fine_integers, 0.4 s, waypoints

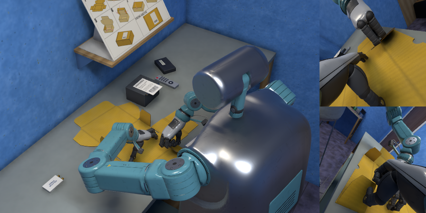R 383 -64 878, 2 16 -99, 15 98 16, 2, tips 17 22 106, 20 33 76, 6 43 74. L 471 -3 848, 5 0 -100, -15 99 -1, 96, tips 15 36 107, 22 -130 107, 4 -130 108. Base. Camera -431 811 2138, 53 -54 -65, -71 -70 -1
38276,-6383,87802,2305,31162,2501,153,1657,2182,10599,1969,3327,7620,628,4344,7436,47089,-306,84786,-2342,30801,-92,9600,1489,3620,10661,2172,-13002,10692,416,-13033,10797,0,0,0

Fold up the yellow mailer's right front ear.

38425,-5678,85202,2321,31332,642,197,1623,2151,10626,1916,3311,7573,623,4422,7438,46868,183,83250,-2394,30986,922,9600,1721,3478,10739,2172,-12998,10699,299,-11623,11581,-3,-3,-3
